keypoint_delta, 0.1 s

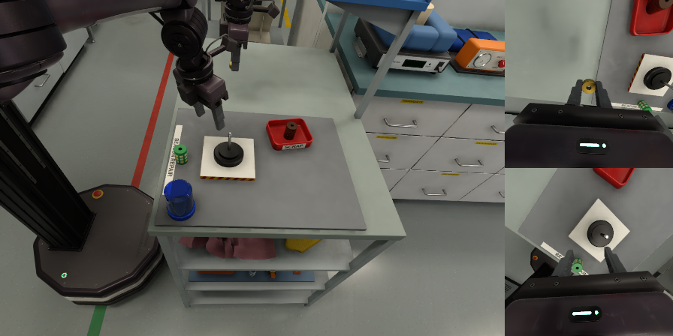R -50 440 484, 18 98 8, 73 -8 -67, 58. L -1 430 704, 0 100 0, 8 0 -100, 24. Base. Camera 1436, 9 79 61, 99 -11 0

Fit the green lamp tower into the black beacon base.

R466509488465501481475508492 L500500500499499511501499489 B500500500
